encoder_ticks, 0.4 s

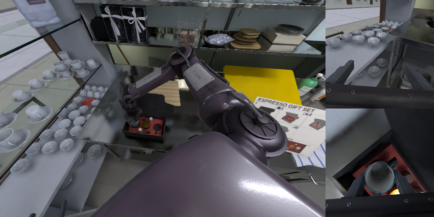R joints 90 31 -124 87 -50 -6 -41, 536 -168 927, 18 2 -98, 13 -99 0, 60. L joints -40 57 -13 94 21 25 -135, 407 373 909, 90 -33 -29, -35 -94 -4, 110. Torso joints 873. Base. Head -42 52. Camera 111 -49 1577, 45 -41 -79, -67 -74 0
3077,2398,641,3037,1480,1981,1582,60,1592,2695,1895,3114,2286,2329,515,110,873,0,0,2048,1570,2640

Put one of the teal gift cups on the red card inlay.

3063,2392,639,3024,1491,1977,1577,50,1592,2695,1895,3114,2286,2329,515,110,873,0,0,2048,1571,2640
